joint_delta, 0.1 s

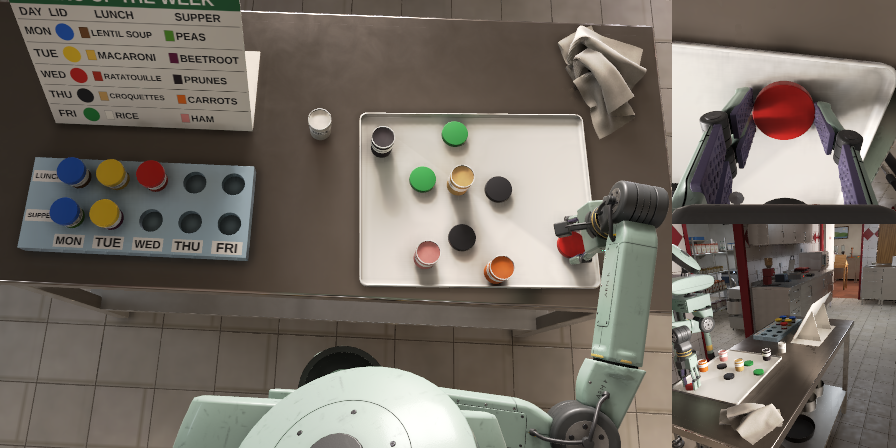R joints 102 98 -81 93 -81 98 -106, 530 -439 24, 0 0 -100, -99 -14 0, 52. Torso joints 618. Base. Camera 236 6 1129, 27 2 -96, 6 -100 -1

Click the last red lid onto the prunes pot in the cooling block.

R499505505500505504503488 B500500500
